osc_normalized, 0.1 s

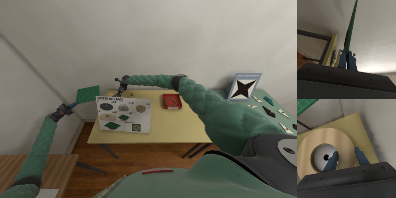R 953 102 66, 21 51 -84, 93 -36 1, 53. L 881 490 87, 65 -76 0, 0 0 100, 5. Base. Head -14 48. Camera 144 -14 814, 64 -17 -75, -25 -97 1

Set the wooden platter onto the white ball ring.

[0.000, -0.002, -0.034, 0.000, 0.000, 0.000, 0.22, 0.000, 0.000, 0.000, 0.000, 0.000, 0.000, 1.00, 0.000, 0.000, 0.000, 0.000, 0.000]
